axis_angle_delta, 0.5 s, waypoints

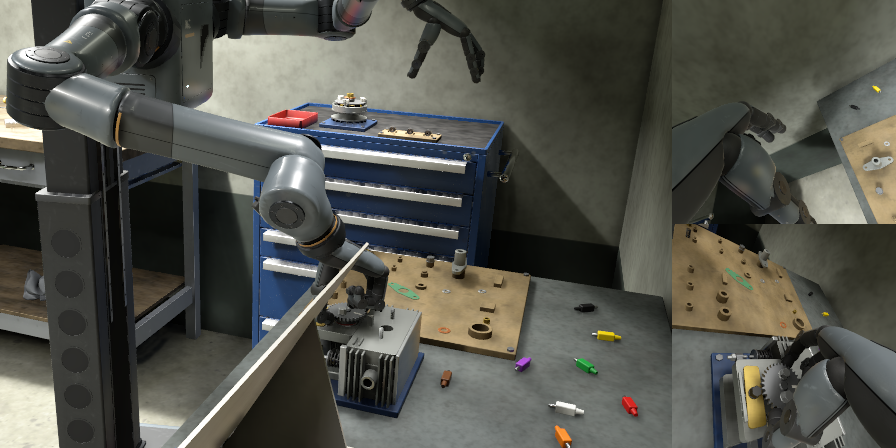R 476 -497 77, 0 0 -100, 80 60 0, 30, tips 17 14 112, 27 79 113, 6 43 72, -13 40 64. L 606 -12 363, 0 0 -100, -100 0 0, 96, tips 17 13 122, 29 -106 123, 6 -107 125, -18 -107 121. Base. Camera 523 -1417 522, -7 95 -32, 99 9 4

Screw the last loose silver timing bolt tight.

right position: 0.1 0.0 -0.1; rotation: 0.00 0.00 1.00 12.0; gripper: 1.5; thumb: 0.1 0.5 -0.2; index: 0.0 -0.6 -0.2; middle: 0.0 0.0 -0.5; ring: 0.0 0.0 -0.5
left position: 0.0 0.0 0.0
base: 0.0 0.0 0.0
